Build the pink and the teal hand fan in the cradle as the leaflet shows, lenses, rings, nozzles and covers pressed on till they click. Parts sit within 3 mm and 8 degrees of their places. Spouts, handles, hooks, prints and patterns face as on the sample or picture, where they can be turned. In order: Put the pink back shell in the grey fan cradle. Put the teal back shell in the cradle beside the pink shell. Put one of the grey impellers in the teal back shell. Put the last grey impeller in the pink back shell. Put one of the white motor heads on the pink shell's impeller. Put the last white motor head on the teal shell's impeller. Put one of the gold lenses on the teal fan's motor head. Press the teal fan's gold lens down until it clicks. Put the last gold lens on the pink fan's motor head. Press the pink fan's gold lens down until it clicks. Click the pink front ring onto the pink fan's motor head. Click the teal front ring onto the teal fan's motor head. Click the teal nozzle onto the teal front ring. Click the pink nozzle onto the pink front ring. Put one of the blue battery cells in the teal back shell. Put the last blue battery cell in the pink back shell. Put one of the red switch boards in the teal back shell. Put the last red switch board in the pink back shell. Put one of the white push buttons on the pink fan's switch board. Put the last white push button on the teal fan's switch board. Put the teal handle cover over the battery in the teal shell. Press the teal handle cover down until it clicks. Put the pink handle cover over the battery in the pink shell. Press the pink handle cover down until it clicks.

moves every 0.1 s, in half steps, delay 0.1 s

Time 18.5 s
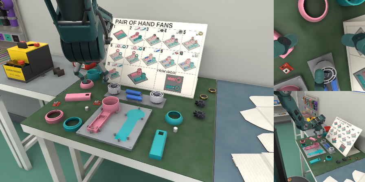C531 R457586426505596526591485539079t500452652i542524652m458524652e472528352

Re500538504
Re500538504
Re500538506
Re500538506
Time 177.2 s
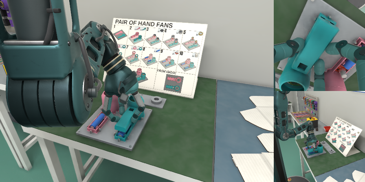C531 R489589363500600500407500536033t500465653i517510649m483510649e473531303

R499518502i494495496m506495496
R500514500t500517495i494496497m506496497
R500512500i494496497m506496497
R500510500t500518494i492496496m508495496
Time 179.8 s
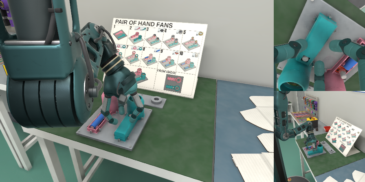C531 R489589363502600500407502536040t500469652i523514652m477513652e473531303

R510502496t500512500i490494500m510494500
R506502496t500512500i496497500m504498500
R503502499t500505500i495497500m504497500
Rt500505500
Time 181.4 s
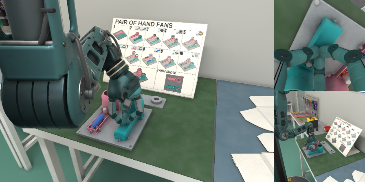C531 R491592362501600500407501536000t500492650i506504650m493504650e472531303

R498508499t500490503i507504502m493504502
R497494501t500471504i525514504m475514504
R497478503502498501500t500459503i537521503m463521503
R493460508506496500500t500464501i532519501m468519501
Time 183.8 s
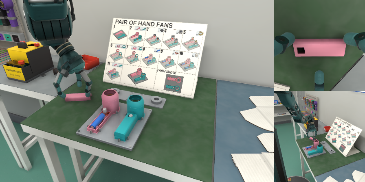C531 R441594409500600500410500544088t500448653i545526653m455526653e452517359

R500524500t500512500i490494500m510494500
R500522500t500512500i490494500m510494500
R500518500t500512500i489494500m511494500
R500512500t500512500i489494500m511494500
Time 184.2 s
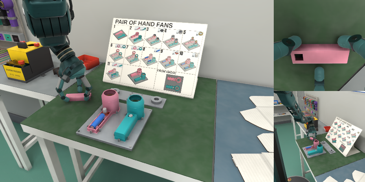C531 R441599409500600500410500544064t500460653i535520653m465520653e451516361

R500508500t500503499i497498499m503498499
R500506500t500509498i489494497m511494497
Rt500503500i497498500m501500500
Rt500506499i493496498m507496498
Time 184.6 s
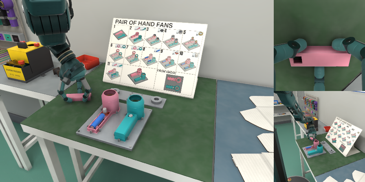C531 R441600409500600500410500544048t500468652i528516652m472516652e450515362

Rt500510496i486492495m516491494
Rt500516493i480488490m523486489
R500498500m522487490
R501490498500498500500t500511496i484491492m525486489
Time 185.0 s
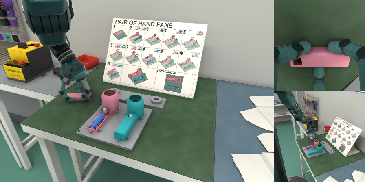C531 R441600409500600500410500544036t500477649i520511649m471517652e450515362

R502482494500494500500i488493494m525486490
R509478478502484501500t500507498i491495496m524486490
R519474460506470500500t500505499i494496498m522487492
R526474437507458499500t500502500i498499500m519489494
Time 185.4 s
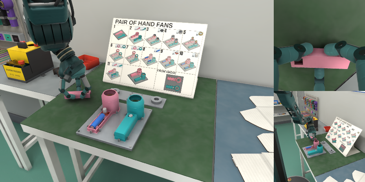C531 R442596406500600501406499535033t500479649i515509648m469518653e453519356

R533472420505450498500t500498501i502501502m514492496
R540470408504446495500t500496501i504502502m511493497
R547466402501444492500t500496501i505503502m510494497
R561470404499442493500t500496501i506503502m508495498
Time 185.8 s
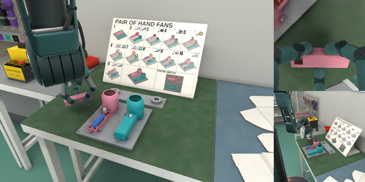C531 R449590388501600506400501498036t500476650i518510650m469518653e464530331

R575480412495440496500t500497501i504503501m507496498
R579492435492438499500t500499500i502501500m508495497
R575500459492438499500t500502499i498499499m511494496
R553508481496452500500t500505499i495497498m513492496
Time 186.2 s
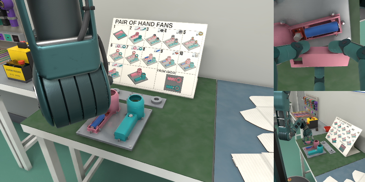C531 R465586372501600502411501454041t500473651i522513651m471517653e478531306

R530516495497472501500t500507498i491495497m517490494
R513514499498486499500t500508497i490494496m518489493
Rt500506498i492496497m516491494
R500500500t500503498i495497498m513492495
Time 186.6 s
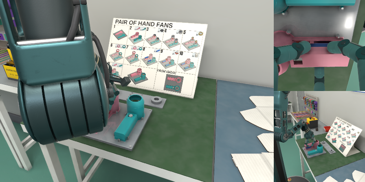C531 R471589370500600500422500437038t500475651i520512650m471517653e479530297

Rt500502499i497498499m512493496
R500500500t500501500i498499500m510494497
R500508500497500503500t500503499i496498498m512493496
R501516503495500507500t500504498i494497497m514492495
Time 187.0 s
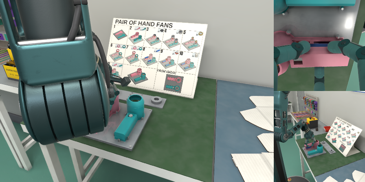C531 R471589370500600500422500437039t500474651i521512651m471517653e479530297

R503518503496500505500t500504499i495497498m513493496
R501518503
R500516500t500505499i494497498m515492495
R500512500t500504499i495497498m514492495
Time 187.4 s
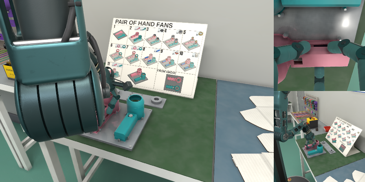C531 R472592370497600497422496437039t500475651i521512651m471517653e478530298

R500510500t500502499i497498499m512493496
R500508500t500501500i498499500m510494497
R500508500t500500499i499500500m509495497
R500508500
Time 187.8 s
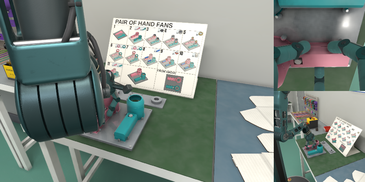C531 R472595370497600497422496437039t500474651i521512651m471517653e478530298

Rt500500499i500500499m508495498
Rt500503500i497498499m511494497
R500506500t500507498i491495496m517490494
Rt500512496i485491493m523486490
hold
R500504500t500506498i490495496m519489493
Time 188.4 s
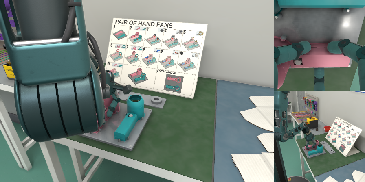C531 R472595370497600498422496437037t500476650i520512650m471517652e478530298

R500500500t500495500i502501500m507496497
Rt500486502i512507503m497502500
Rt500485502i514508503m495503500
Rt500486502i515508502m494503500
Rt500495501i507504501
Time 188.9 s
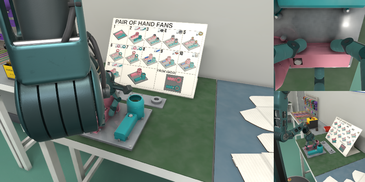C531 R472595370497600497422496437052t500465652i528516652m469518652e478530298

Rt500499500i502501500m499501500
Rt500502500
R500498500i498499500
R500480500t500507500i494496500m506497500
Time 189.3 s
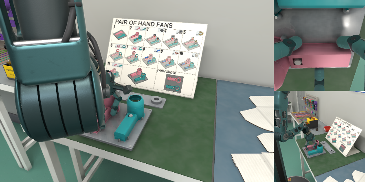C531 R472595370497600497422496437063t500460653i535520653m466520652e478530298

R498462499t500512500i489494500m510494500
R496466498503500499500t500512500i489494500m510494500
R494484500504500495500t500512500i489494500m510494500
R492496503504500495500t500512500i489494500m510494500
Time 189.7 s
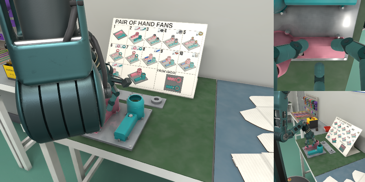C531 R471589370498600499422498437040t500472653i525514653m475515652e478530297

R492500503t500512500i489494500m510494500
R493502501t500511500i489494500m510494500
Rt500506500i494497499
R500502500t500504500i495497499
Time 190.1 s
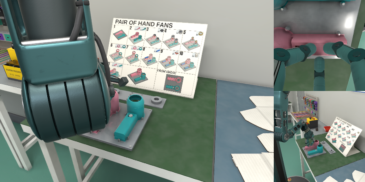C531 R470589371500600500422500437013t500486653i513507653m486508653e479530298

R500504500t500502499i497498498m502499499
R500508500t500507497i491495496m508496496
R500510500t500501500i499500500m501500500
R500514500t500504498i495497497m506497497
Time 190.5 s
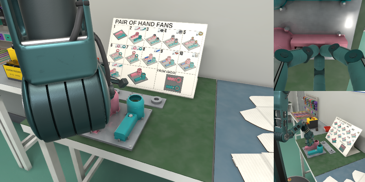C531 R470590371500600500422500437004t500490652i508505651m490506651e479530298

R500516500t500498501i502501502m499501502
R501520498
R499524497t500499501i500500501m499500501
R501526498498500499500t500503499i496497498m504497498
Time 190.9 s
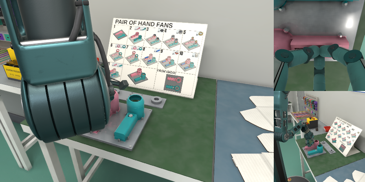C531 R470591371500600501422501437000t500492651i507504651m492505651e479530298

Rt500506497i491495495m509495495
hold
Rt500507497i490494494m510494494
R499524497t500508496i488493493m511494493
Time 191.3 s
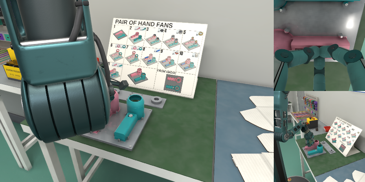C531 R470592371500600501422501437000t500493650i506504650m493504650e479530298

R499512497t500501499i495497497m504498497
R499496497t500482503i513508502m487508502
R500480496t500468503i529516503m472516503
R503464497t500467502i530517503m471517503
R515444495
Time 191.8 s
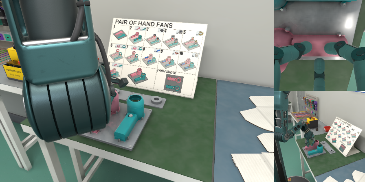C531 R470589371500600500422500437038t500471653i522513652m477513652e480530298

R528428496498502499500
R529436499498500499500
R521454502
R512476503
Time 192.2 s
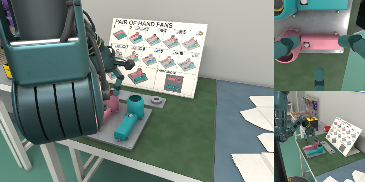C531 R474576370500600500422500437069t500457652i537521653m463521653e478530296

hold
hold
R500500500502500501500
hold
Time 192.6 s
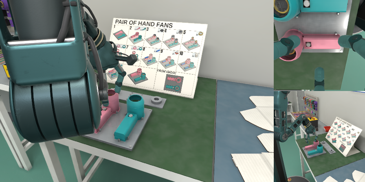C531 R476573370500600500422500437070t500457652i537521653m463522653e477530297

hold
hold
hold
hold
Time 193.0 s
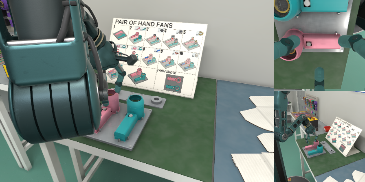C531 R476573370500600500422500437070t500457652i537521653m463522653e477530296

hold
hold
hold
hold
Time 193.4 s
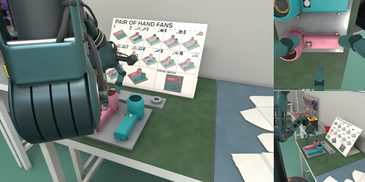C531 R476573370500600500422500437070t500457652i537521653m463522653e477530296

done
